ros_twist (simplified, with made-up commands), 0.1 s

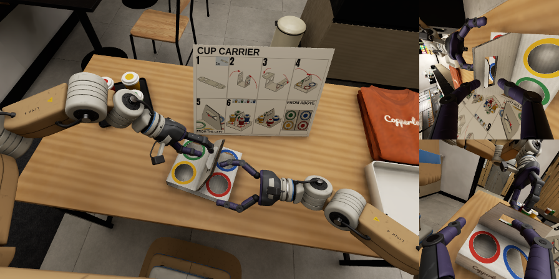R 372 -50 108, -8 99 -14, 93 13 34, 86, tips 0 -52 146, 0 50 146. L 437 22 141, 8 -73 -67, -2 68 -74, 31, tips 0 24 146, 0 -24 147. Base. Camera 179 -38 678, 49 8 -87, 22 -97 3

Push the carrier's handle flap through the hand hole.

right_twist: {linear: {x: 0.000, y: 0.000, z: 0.000}, angular: {x: 0.00, y: 0.00, z: 0.00}}
right_gripper: {position: 0.086}
right_thumb: {thumb_x: 0.000, thumb_y: 0.000, thumb_z: 0.000}
right_index: {index_x: 0.000, index_y: 0.000, index_z: 0.000}
left_twist: {linear: {x: 0.012, y: 0.026, z: -0.023}, angular: {x: -0.34, y: 0.35, z: 0.18}}
left_gripper: {position: 0.040}
left_thumb: {thumb_x: 0.000, thumb_y: 0.012, thumb_z: -0.001}
left_index: {index_x: 0.000, index_y: -0.015, index_z: -0.001}
cmd_vel: {linear: {x: 0.000, y: 0.000}, angular: {z: 0.00}}
